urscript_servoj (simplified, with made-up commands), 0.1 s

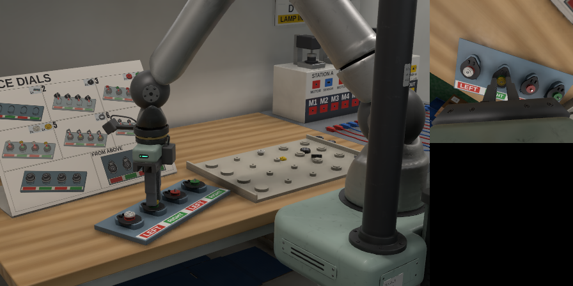R joints -21 32 26 117 -24 35 19, 377 300 45, 1 0 -100, 69 -72 0, 19. Torso joints 509. Base. Camera -608 863 507, 77 -56 -29, -59 -81 0
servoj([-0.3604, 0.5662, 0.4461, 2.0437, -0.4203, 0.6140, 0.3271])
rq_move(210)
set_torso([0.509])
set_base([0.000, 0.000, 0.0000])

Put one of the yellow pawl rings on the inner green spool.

servoj([-0.3613, 0.5672, 0.4447, 2.0450, -0.4219, 0.6114, 0.3281])
rq_move(230)
set_base([0.000, 0.000, -0.0003])
